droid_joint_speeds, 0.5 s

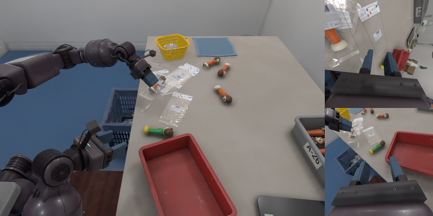R joints 91 25 -25 128 -152 83 21, 699 72 166, 60 69 -41, 75 -66 0, 52. L joints 43 81 21 105 -95 56 59, 783 438 106, 67 -37 -65, 34 -62 71, 30. Torso joints 8. Camera 856 -270 655, -3 71 -71, 100 3 -2

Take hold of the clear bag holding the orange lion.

[0.00, 0.00, 0.00, 0.00, 0.00, 0.00, 0.00, 0.44, -0.24, -0.25, 0.49, -0.46, 0.50, 0.23, -0.29, 0.68, 0.000]
